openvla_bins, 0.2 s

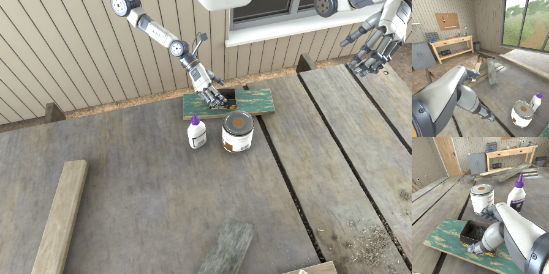R 61 -173 1013, 74 40 54, 3 79 -61, 82, tips 15 -2 125, 21 95 126, 4 96 126, -12 97 122, -28 96 106. L 340 -198 630, -56 54 63, 16 -68 72, 96, tips 15 12 123, 21 -106 124, 4 -106 125, -13 -107 122, -28 -104 102. Camera 1572, -5 -53 -84

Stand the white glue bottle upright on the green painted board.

127 114 106 123 119 125 177 128 129 128 128 128 128 128 128 128 128 126 128 128 126 129 128 128 128 128 128 128 255 128 128 128 128 128 128 128 128 128 128 128 128 128 128 128
